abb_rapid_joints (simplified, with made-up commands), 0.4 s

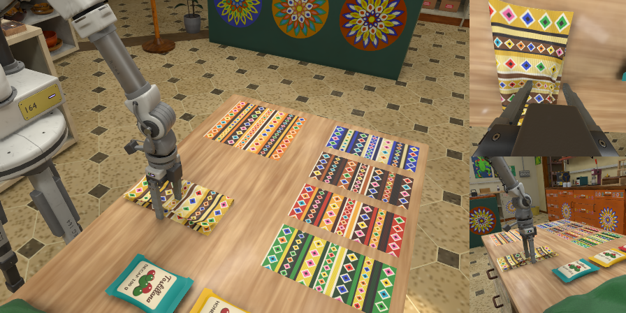R joints -6 54 1 100 -6 26 14, 506 57 734, 0 -2 -100, -3 -100 2, 64. Torso joints 267. Camera 915 -407 1368, -34 70 -63, 90 44 0
MoveAbsJ [-6.3,53.7,1.4,100.4,-5.7,26.0,14.0], v10, fine, tool0;
g_MoveTo 64.0;
Set_torso [267.5];

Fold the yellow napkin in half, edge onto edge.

MoveAbsJ [-5.5,53.9,1.3,100.6,-5.9,25.7,13.3], v30, fine, tool0;
g_MoveTo 64.2;
